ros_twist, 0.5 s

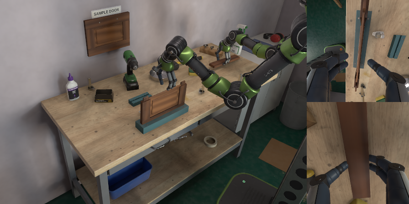R 626 -464 944, 0 0 -100, -97 26 0, 43, tips 0 -30 144, 12 31 147, -12 31 146. L 603 315 1129, -8 0 -100, 96 -26 -8, 45, tips 0 32 145, 12 -31 146, -12 -31 147. Base. Camera -10 1286 1859, 46 -66 -59, -80 -60 4

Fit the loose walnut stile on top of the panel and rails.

right_twist: {linear: {x: 0.031, y: 0.103, z: 0.173}, angular: {x: -0.58, y: 0.17, z: 0.49}}
right_gripper: {position: 0.029}
right_thumb: {thumb_x: 0.000, thumb_y: 0.000, thumb_z: 0.000}
right_index: {index_x: 0.000, index_y: 0.000, index_z: 0.000}
right_middle: {middle_x: 0.000, middle_y: 0.000, middle_z: 0.000}
left_twist: {linear: {x: 0.024, y: -0.158, z: 0.059}, angular: {x: 0.09, y: -0.23, z: -0.23}}
left_gripper: {position: 0.046}
left_thumb: {thumb_x: 0.000, thumb_y: 0.000, thumb_z: 0.000}
left_index: {index_x: 0.000, index_y: 0.000, index_z: 0.000}
left_middle: {middle_x: 0.000, middle_y: 0.000, middle_z: 0.000}
cmd_vel: {linear: {x: 0.000, y: 0.000}, angular: {z: 0.000}}
